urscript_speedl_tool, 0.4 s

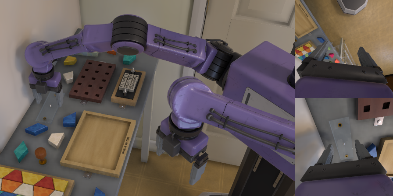R -298 937 894, 0 100 0, 99 0 -16, 67. L 104 694 479, 0 100 0, 68 0 -73, 94. Camera 973, 4 71 70, 100 -5 0

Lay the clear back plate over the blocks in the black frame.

speedl(in_tool([-0.003, -0.001, 0.046, 0.00, 0.00, 0.00]), a=5) # right
rq_move(73) # right
speedl(in_tool([0.000, 0.000, 0.000, 0.00, 0.00, 0.00]), a=5) # left
rq_move(0) # left
